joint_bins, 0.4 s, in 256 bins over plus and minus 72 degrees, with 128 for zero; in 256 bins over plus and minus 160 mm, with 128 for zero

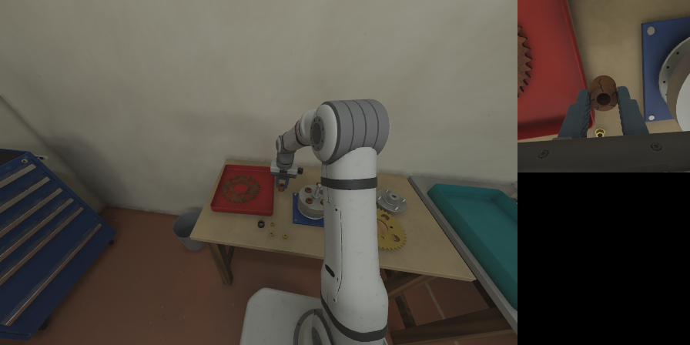R joints -17 30 101 -1 48 18, 574 157 120, 0 -1 -100, -2 -100 1, 28. Torso joints 465. Base. Head 10 42. Camera 6 165 703, 73 13 -67, 18 -98 0

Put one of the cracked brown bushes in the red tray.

114 129 139 128 116 136 1 128 128 128 128 128 128
